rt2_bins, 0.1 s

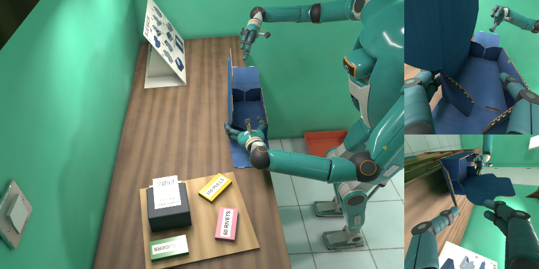R 520 -256 153, 35 89 -29, 3 29 96, 45, tips 0 -32 145, 12 30 147, -12 30 147. L 564 95 60, 12 -97 -21, -98 -15 10, 102, tips 0 60 146, 12 -60 147, -12 -58 147. Base. Camera 694 1060 907, 2 -73 -68, -100 3 -6

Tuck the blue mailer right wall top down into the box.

0 129 147 120 128 131 128 163 128 128 128 128 128 128 128 128 128 128 128 128 128 128 128 53 128 128 128 128 128 128 128 128 128 128 128 128
